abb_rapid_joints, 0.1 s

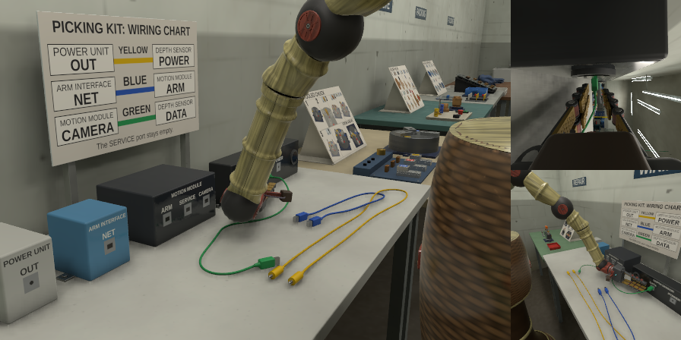R joints 16 67 53 34 -119 72 68, 689 -431 55, 29 -95 -7, 1 -7 100, 28. Torso joints 416. Base. Camera 95 666 405, 48 -84 -25, -87 -50 1
MoveAbsJ [16.1,67.4,52.9,33.9,-118.8,72.4,68.4], vmax, fine, tool0;
g_MoveTo 28.3;
Set_torso [415.9];
Set_base [0.0,0.0,0.0];

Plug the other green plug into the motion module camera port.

MoveAbsJ [14.3,57.7,58.7,39.4,-115.4,70.5,76.1], vmax, fine, tool0;
Set_base [0.0,-0.1,0.0];
